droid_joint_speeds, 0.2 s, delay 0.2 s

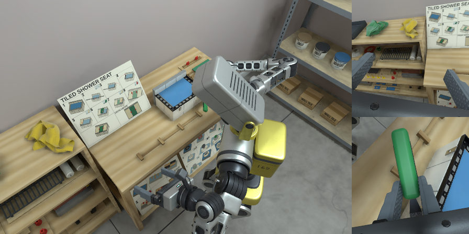R joints 91 131 -110 131 -60 55 -128, 228 -353 104, 39 57 -72, 80 17 57, 25. L joints 26 68 52 142 -81 99 6, 297 304 430, 89 -28 -37, -42 -81 -41, 110. Torso joints 445. Base. Camera 143 596 1196, 15 -57 -80, -96 -26 0

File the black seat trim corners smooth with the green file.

[-0.08, 0.24, 0.30, 0.20, 0.10, 0.21, 0.07, 1.00, 0.00, 0.01, -0.01, 0.00, 0.00, -0.01, 0.01, 0.00, 0.000, 0.000, 0.000, 0.00]
